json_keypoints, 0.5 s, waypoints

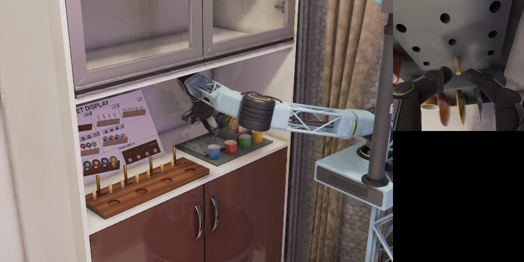R 736 251 74, -2 -43 -90, 98 -18 6, 19, tips 0 -23 176, 30 125 157, 0 20 178, -30 122 159. Camera -949 1700 970, 72 -58 -37, -63 -77 -1
{"arm": {"points": [737.9, 302.2, 182.9, 716.4, 254.5, 73.2, 755.0, 247.5, 75.7], "thumb": [0.0, -22.5, 176.1], "index": [30.3, 124.7, 157.1], "middle": [0.0, 20.2, 178.5], "ring": [-30.3, 122.5, 159.0]}}

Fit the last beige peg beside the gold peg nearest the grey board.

{"arm": {"points": [737.8, 293.6, 164.5, 716.3, 245.8, 54.7, 755.0, 238.8, 57.3], "thumb": [0.0, -23.3, 176.3], "index": [30.3, 124.5, 157.5], "middle": [0.0, 20.1, 178.5], "ring": [-30.3, 125.4, 156.2]}}
